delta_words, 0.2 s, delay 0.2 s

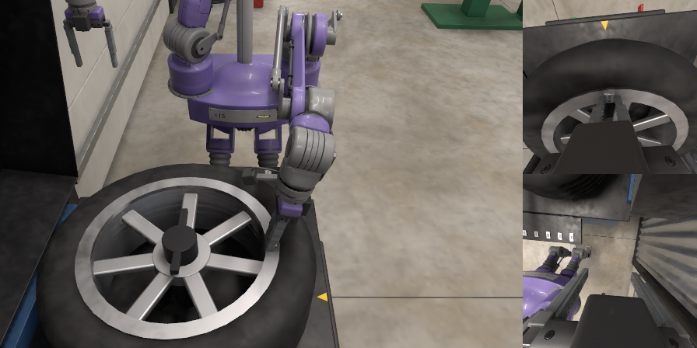R -412 524 1011, 0 100 0, -100 0 -2, 80. L 38 666 547, -23 97 -1, 2 0 -100, 19. Camera 1575, 2 67 75, 100 -3 0

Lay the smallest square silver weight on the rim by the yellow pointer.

R right 0 L down 2 ccw 1 open 14
